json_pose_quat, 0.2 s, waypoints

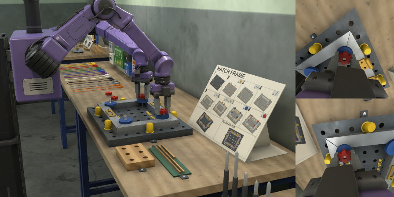R 541 -167 909, 0 0 -100, -99 -10 0, 37. L 531 96 908, 0 0 -100, 75 -66 0, 37. Base. Camera 50 -1551 1384, 28 92 -27, 95 -30 -1
{"right": {"position": [0.541, -0.167, 0.909], "rotation": [0.000, -0.743, 0.669, 0.002], "gripper": 0.037}, "left": {"position": [0.531, 0.096, 0.908], "rotation": [0.001, -0.911, -0.412, 0.000], "gripper": 0.037}, "base": [0.000, 0.000, 0.000]}

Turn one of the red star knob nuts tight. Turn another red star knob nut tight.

{"right": {"position": [0.541, -0.168, 0.909], "rotation": [0.001, -0.485, 0.875, -0.003], "gripper": 0.028}, "left": {"rotation": [0.001, -0.996, -0.089, 0.000], "gripper": 0.028}}
